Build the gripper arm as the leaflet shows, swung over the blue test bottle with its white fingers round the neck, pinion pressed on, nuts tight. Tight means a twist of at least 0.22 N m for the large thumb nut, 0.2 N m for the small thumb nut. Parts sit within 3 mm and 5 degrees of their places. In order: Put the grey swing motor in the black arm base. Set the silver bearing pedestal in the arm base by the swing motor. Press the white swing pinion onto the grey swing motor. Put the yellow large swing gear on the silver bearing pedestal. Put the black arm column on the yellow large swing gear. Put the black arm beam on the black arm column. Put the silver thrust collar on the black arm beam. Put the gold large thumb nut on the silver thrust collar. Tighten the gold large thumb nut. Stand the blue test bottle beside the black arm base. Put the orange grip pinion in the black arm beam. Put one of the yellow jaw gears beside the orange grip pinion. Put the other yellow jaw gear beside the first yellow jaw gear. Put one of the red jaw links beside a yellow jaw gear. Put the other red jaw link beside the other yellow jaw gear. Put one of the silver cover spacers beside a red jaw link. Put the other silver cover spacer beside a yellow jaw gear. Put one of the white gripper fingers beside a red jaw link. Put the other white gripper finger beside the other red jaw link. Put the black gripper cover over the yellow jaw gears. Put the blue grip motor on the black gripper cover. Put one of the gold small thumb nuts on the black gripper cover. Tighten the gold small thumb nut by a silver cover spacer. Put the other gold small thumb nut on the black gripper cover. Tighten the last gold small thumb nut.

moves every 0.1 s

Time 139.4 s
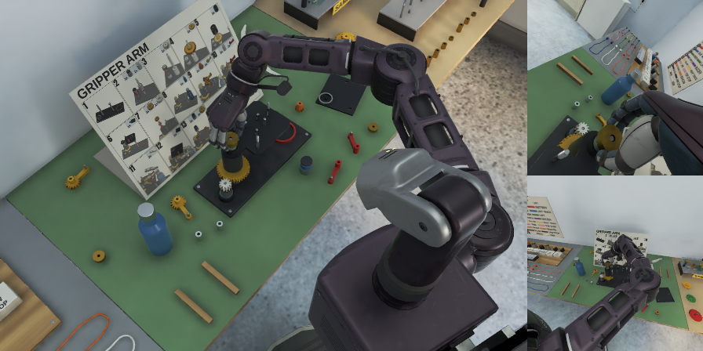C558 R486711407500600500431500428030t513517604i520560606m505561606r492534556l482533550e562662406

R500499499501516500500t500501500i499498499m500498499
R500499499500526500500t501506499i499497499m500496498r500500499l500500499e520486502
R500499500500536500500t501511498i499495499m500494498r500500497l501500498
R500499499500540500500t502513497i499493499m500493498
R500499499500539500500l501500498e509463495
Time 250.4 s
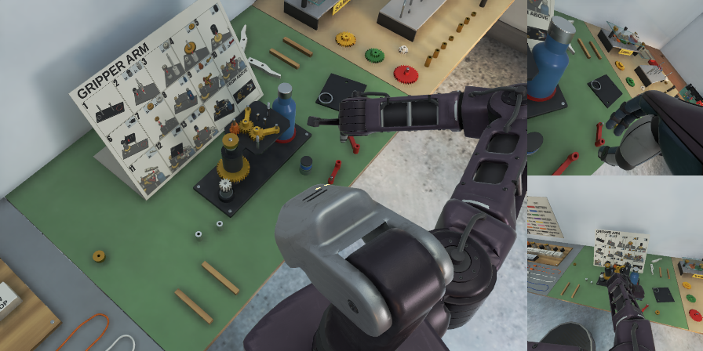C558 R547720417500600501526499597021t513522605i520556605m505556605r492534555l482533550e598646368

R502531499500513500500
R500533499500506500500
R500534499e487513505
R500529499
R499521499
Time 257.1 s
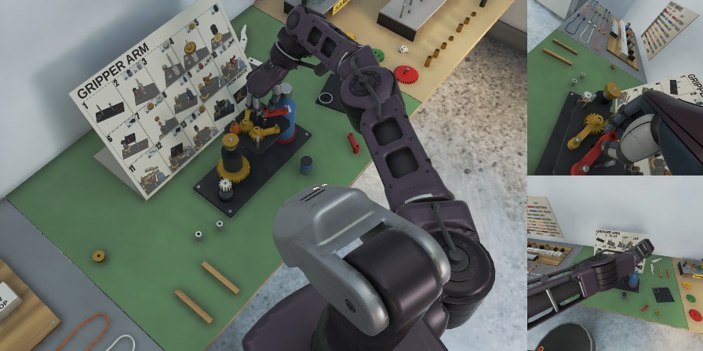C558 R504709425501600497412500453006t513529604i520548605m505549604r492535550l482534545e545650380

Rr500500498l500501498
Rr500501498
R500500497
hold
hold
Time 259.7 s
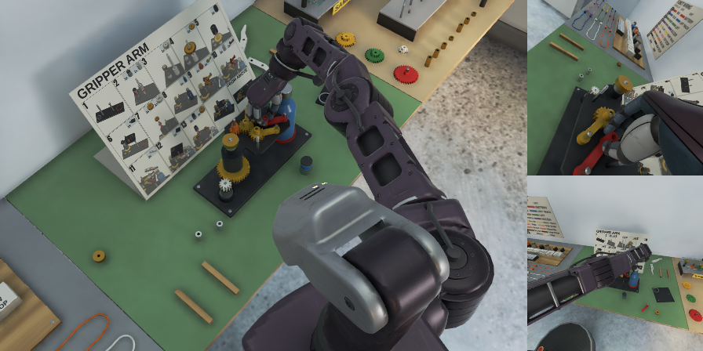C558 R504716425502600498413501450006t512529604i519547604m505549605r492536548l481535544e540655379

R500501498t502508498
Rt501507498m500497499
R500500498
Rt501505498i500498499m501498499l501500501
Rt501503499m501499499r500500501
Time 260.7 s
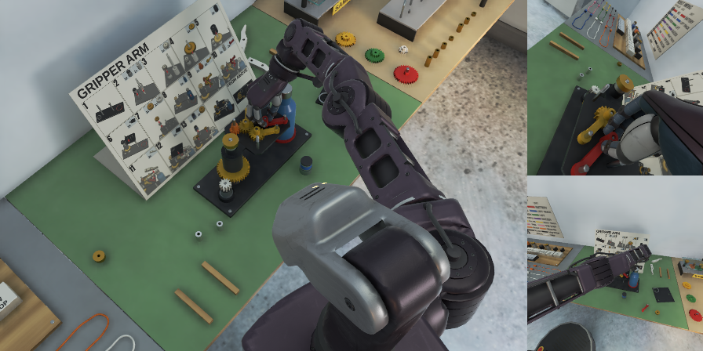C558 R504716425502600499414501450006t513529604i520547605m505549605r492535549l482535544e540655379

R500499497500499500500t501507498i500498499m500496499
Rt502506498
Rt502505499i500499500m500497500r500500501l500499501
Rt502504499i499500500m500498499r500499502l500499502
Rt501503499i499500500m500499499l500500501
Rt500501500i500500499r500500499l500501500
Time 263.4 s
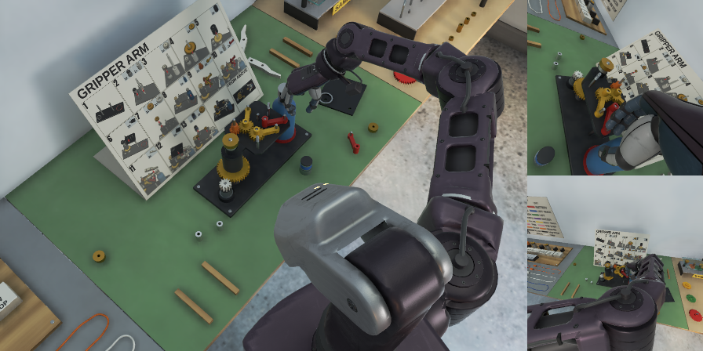C558 R524709426501600498400501506021t513522604i520556605m505556605r492534556l482533550e580642377

R525499501501529500500
R525499501500529500500
R525499500500529500500
R524499500500529500500e525497487
R523499500500528500500e524503486
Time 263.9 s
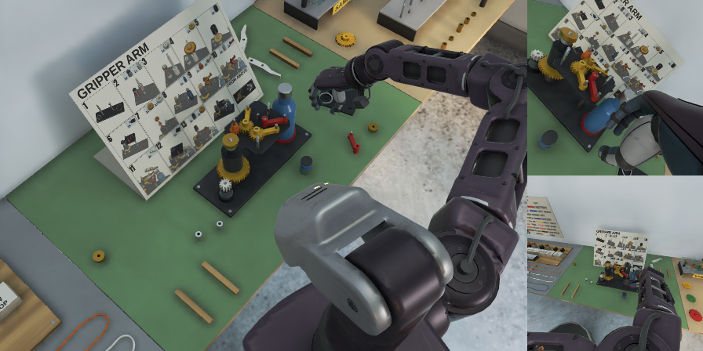C558 R538709427500600499417501556021t513522604i520556605m505556605r492534556l482533550e596637370

R524500501500528500500e521505487
R524500502501529500500e519503487
R525501502500530500500e517504488
R525503501500529500500e513505490
R525508501500529499500
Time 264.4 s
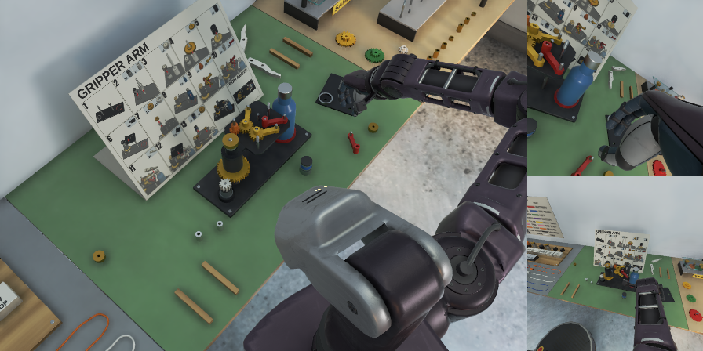C558 R551710428499600499457500590021t513522604i520556605m505556605r492534556l482533550e605640363

R524513502501529499500
R520521502501528499500
R514526501500525500500
R508529500500520500500
R503531499500514500500
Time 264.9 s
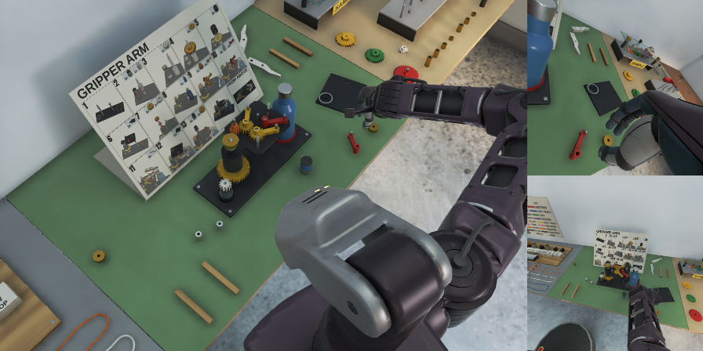C558 R560723429500600500500500600021t513522604i520556605m505556605r492534556l482533550e604644364

R501533499500507500500
R499535499
R499530499
R499523499
R499512499
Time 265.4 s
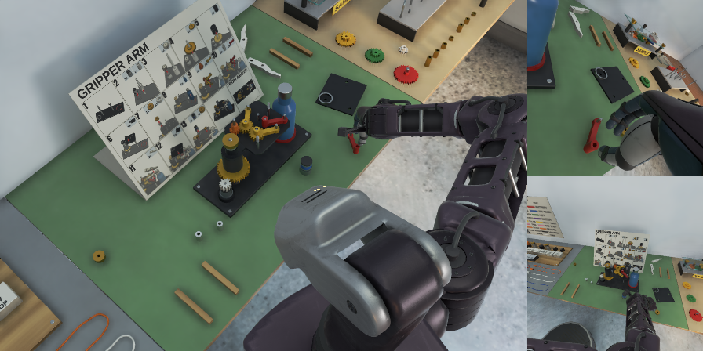C558 R560739429499600499503501600021t513522604i520556605m505556605r492534556l482533550e597652368

hold
R500499499
R500499499
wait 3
R499499500
hold
hold
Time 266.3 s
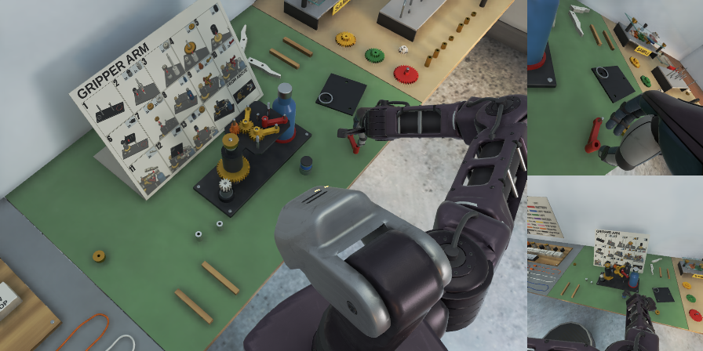C558 R560739429499600500503501600021t513522604i520556605m505556605r492534556l482533550e597652368

hold
R500508499500501499500
R499516499e490507504
R499519499e489509504
R499517499
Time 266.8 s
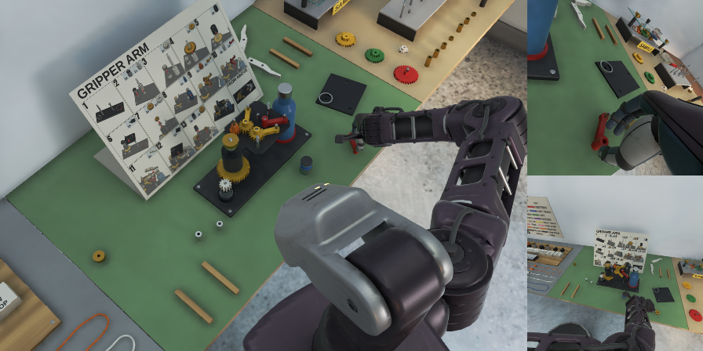C558 R560745429500600499504501600021t513522604i520556605m505556605r492534556l482533550e594655370

R499514499
R500509499
R500504499
R500501499
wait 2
Rt500504500i500495500m500496500
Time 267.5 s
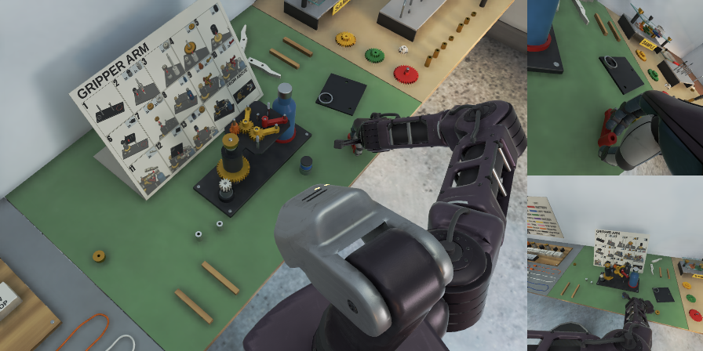C558 R560749429500600500504500600021t513522604i520556605m505556605r492534556l482533550e592658370

hold
Rt500504500i500494500m500496500
Rt500499500m500495500
Rt500503499i499498499m500499499r500500499
Rt500508498i499497499m500498499r500500498l500500498
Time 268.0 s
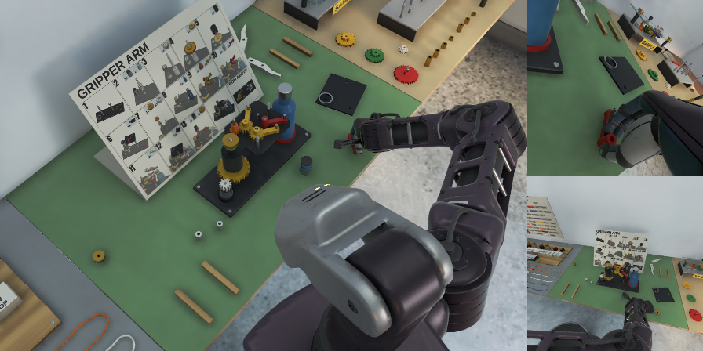C558 R560749429500600500504500600012t513525604i520550605m505550605r492534556l482533550e592658370

Rt501513496i499494498m500496498r500500497
Rt501511497
Rr500500498l501500498
R499492499r500500498
R499479499r500500498l501500498
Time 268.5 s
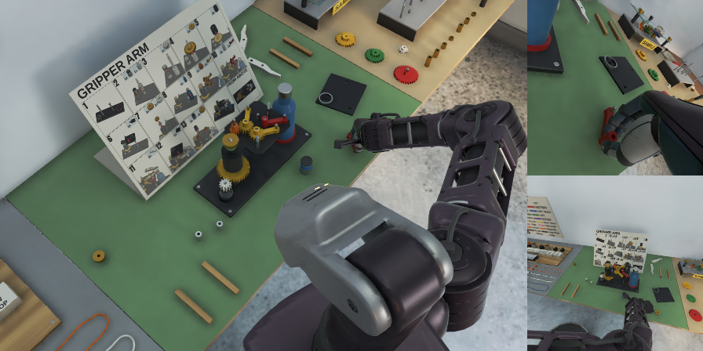C558 R559748429500600499504501600006t513530603i520548605m506549604r492534552l483533547e592657370

R500465499i499495499m499496499r500500498l500500498
R500454499i499494498r500500498
R499448499e520474491
R499445499t501509498r499500498l500501498e519474490
R499444499500501500500e517479489
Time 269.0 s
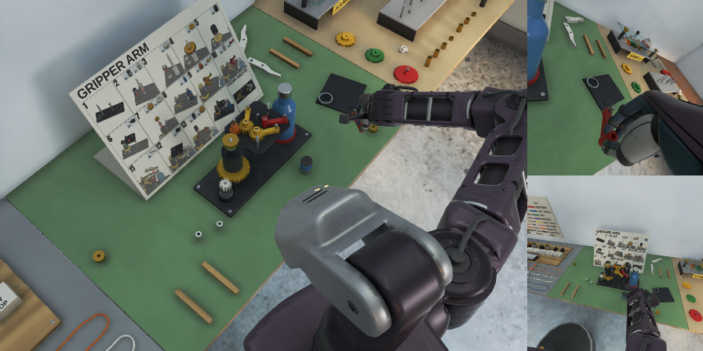C558 R560724429500600500504500600005t513530603i520548605m505548604r492534549l482533544e602645366

R498443500500503500500e515481490
R490447500500504500500t501510497i498494498m500496498r500501499l500501499
R476453499499506500500
R462465499499507500500t501508497
R450479499499508500500i499494498m500497499r500501499
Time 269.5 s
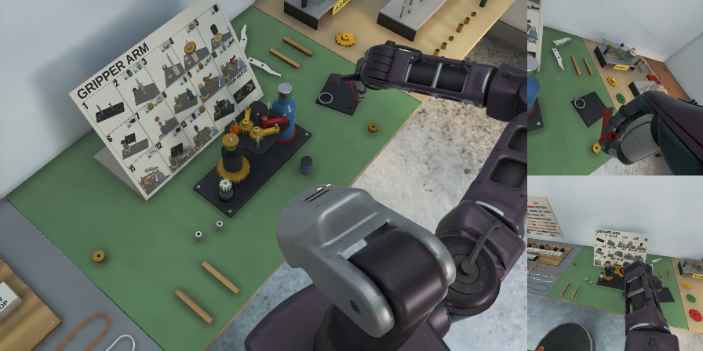C558 R551698429499600500513500599005t512530604i520548605m505548604r492535548l482535543e601637366

R444492499500508500500t502507498
R442498498500508500500t502508498r500501499e451493525
R441500498500508500500t502509497m500496498e443487523
R442499498500508500500r500501500e439482518
R443500497500508500500t501508497e437486513
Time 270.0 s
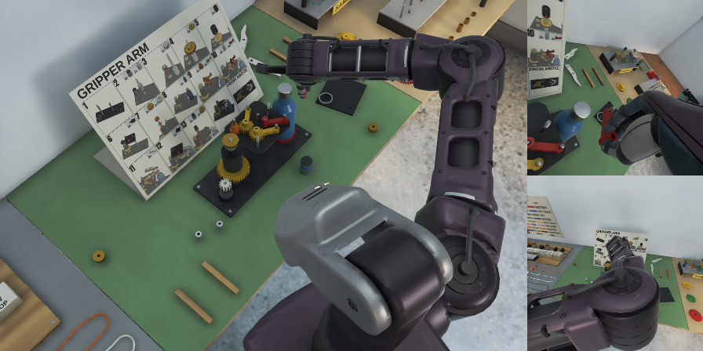C558 R520697429499600499528501596005t513530604i520548605m505548604r492536547l482535543e573632379

R445502498500507500500m501497499e440492507
R453510498500505500500e447504504
R468520498500503500500t501510497i499493498e464512501
R482526498500502501500m500496498
R493524499
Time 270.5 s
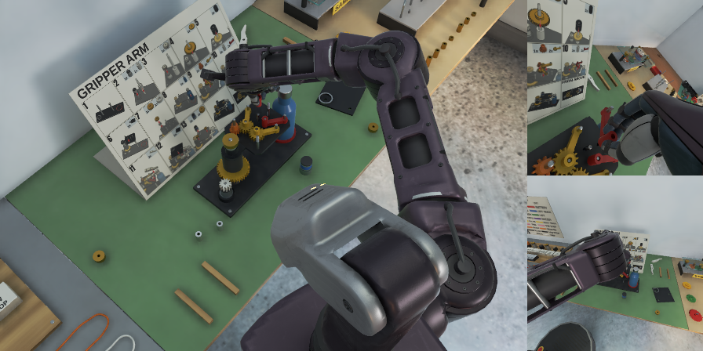C558 R499704428499600498536502593005t512530604i520547605m506549605r492536547l482535543e549634381

R499517499501500500500t502509497
R500507498t502508498i498495498m499497499
Rt502507498i498496498
Rt501506498
Rm500498499r500500501l500500501
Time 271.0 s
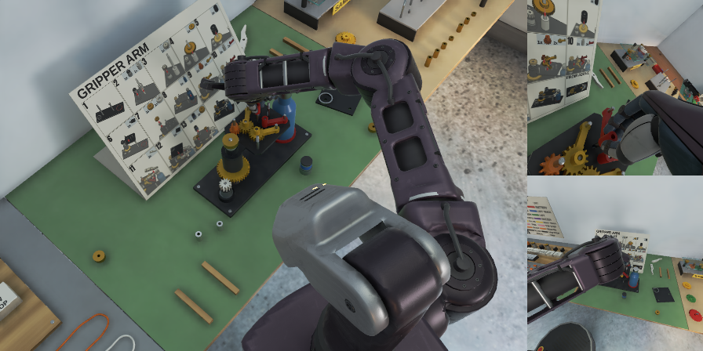C558 R499709428499600499536501593006t513529604i520548605m505548605r492536547l482535543e548637381

R500500499502502500500
R500500498504505500500t502508498i499495498m500497499
R500501497504506500500t502510497i499494498m500496498
R500502498503505499500t502511497r500500499l500500499
R500502498502503499500i499493498
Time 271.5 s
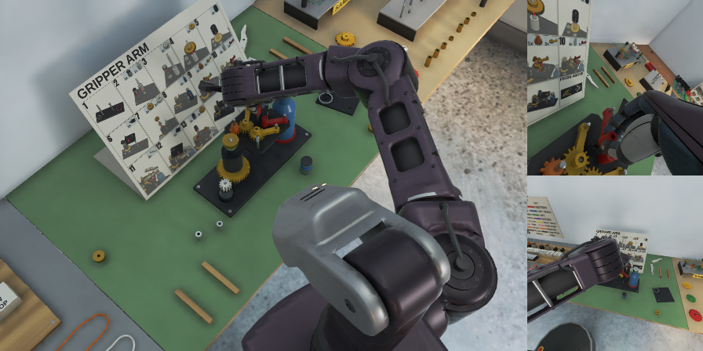C558 R499710428500600504543497590005t513530604i520548605m505548604r492536548l482535543e547638381

Rt501509497
Rt501508498i499494498
Rt501506498i499495498m500497499
Rt501505498m500498499
Rt501504499i499496499m500499500r500500501l501500501
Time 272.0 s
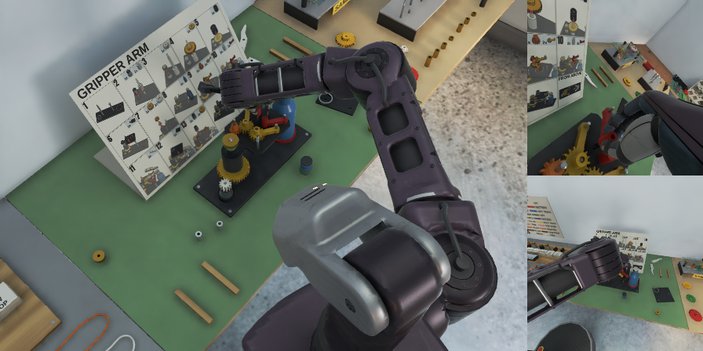C558 R499710428500600505544496590006t513529604i520547605m505548604r492536547l482535543e546638381

Rt501504499i499497499l501500502
R500500499500500501500t501507498i499496498m500498499r500499502
R500500499499499502500t501505498m500498499
R500501499t501504499i499497499m500499499
R499502499t501505499l500499501
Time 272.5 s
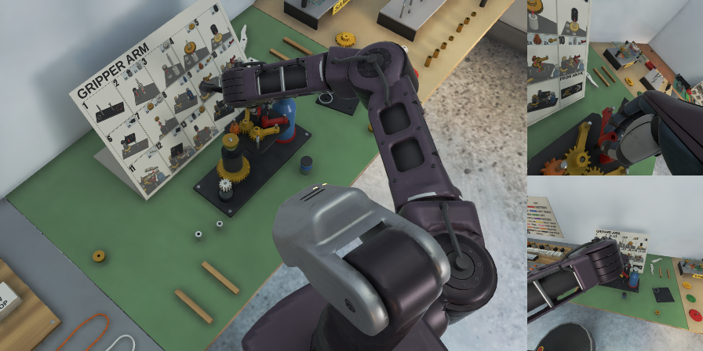C558 R499711428498600504543498590006t513529604i520548605m505548605r492535549l482535545e547638381

R499502499t501507498i499496499m500498499
R500501498i499495498r499501499l500500499
R500501498
R500502499m500497499
Rt501507498r500500499
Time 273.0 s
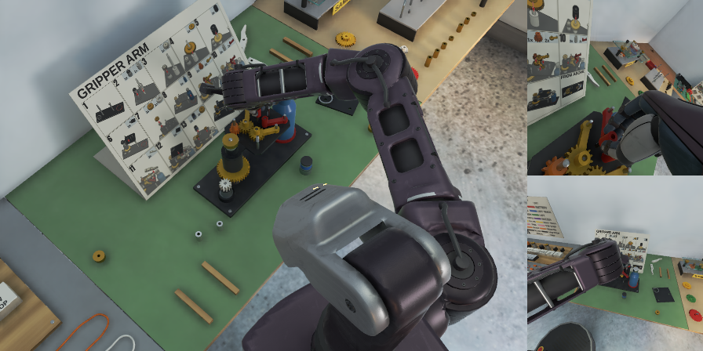C558 R499712428498600503543498590006t513529604i520548605m505549604r491536548l482534544e547639381

hold
hold
Rr500501499l500501499
Rt501508498i499495498
R500503498
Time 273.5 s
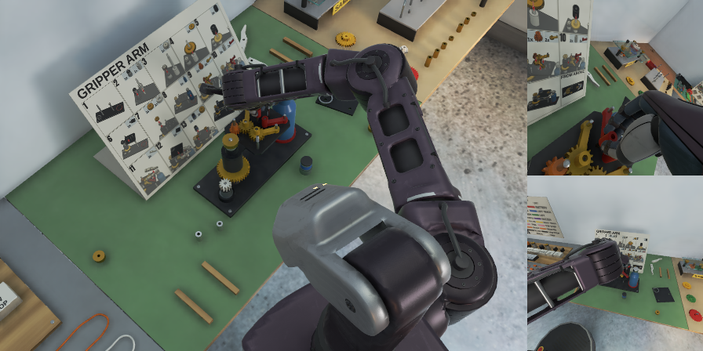C558 R499712428498600504543498590006t513529604i520548605m505549604r491536547l482535543e547639381

R500506498501500501500
R500508499
R500508499501500501500
R499506498
R500504498501500501500
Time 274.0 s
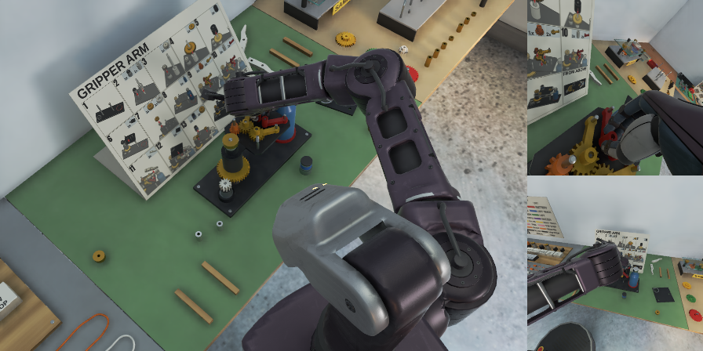C558 R499716428497600505543497590006t513529604i520548605m505549605r491536547l482535543e547642381

hold
R500500499
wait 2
Rt501505498i499496499m500498499
Rt500502500i500499500m500499500
Rt500499500i500501500m500501500
Rt500497500i500503500m500503500
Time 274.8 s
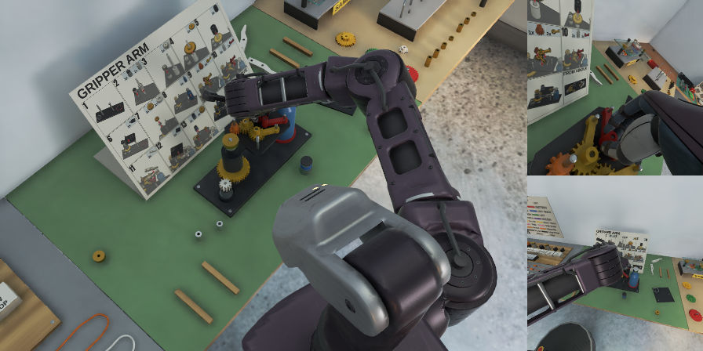C558 R499716428496600505543497590007t512529604i520549605m505549605r491536547l482535543e547642381

Rt500495500i500505500m500506500
Rt500494500i500507500m500507500r500498502l501498502
Rt500496500i500506500r500499503l500499502
Ri500505500r500498505l500498505
Ri500501500r500499503l500499503
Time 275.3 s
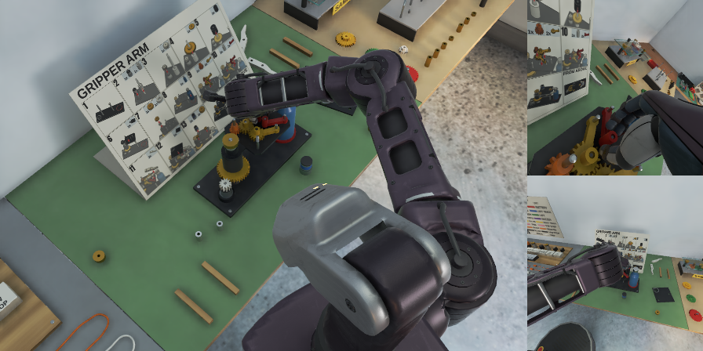C558 R500717428496600505543497590020t512524604i520556605m505557605r492535550l482534545e547642381

Rt501498500r500500502l500500501
Rt501498501m500499501r500500502l501500501
Rt501497501
Rl500500501
Rr500500502l500500501
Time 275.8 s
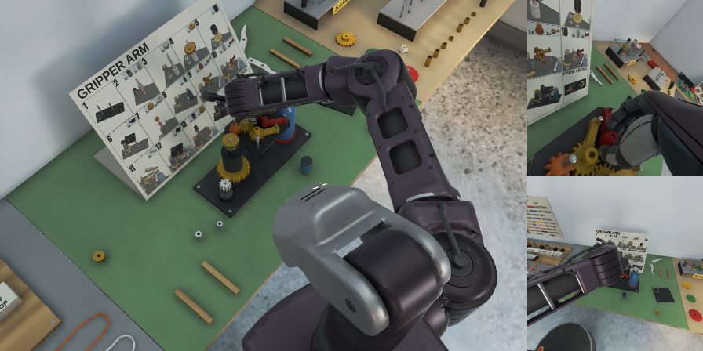C558 R499716428496600505543497590020t513523605i520556605m505556606r492534553l482533548e547642381

Rl500500501
R499500498l500500501
Rl500500501
hold
hold
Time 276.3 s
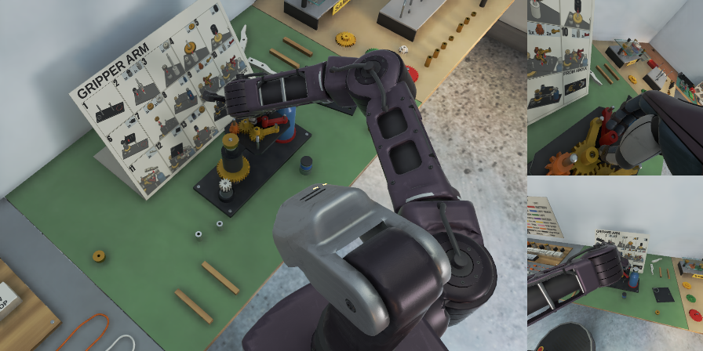C558 R499717428496600505543497590020t513523605i520556605m505556606r492534555l482533549e547642381

R499487498t500498500e501490501
R499474497
R497466490500496500500t499500500
R493467480499490500500t500501500
R487477468499483499500e510479499
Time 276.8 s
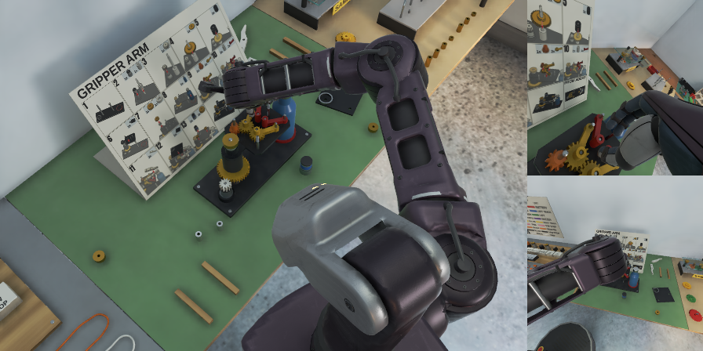C558 R498704424496600505537497593021t512522605i520556605m505556606r492534555l482533550e551634381

R483488459499478499500
R481495456499475499500
R482498456499472499500
R483500457499471499500
R483500458499471499500e501494499
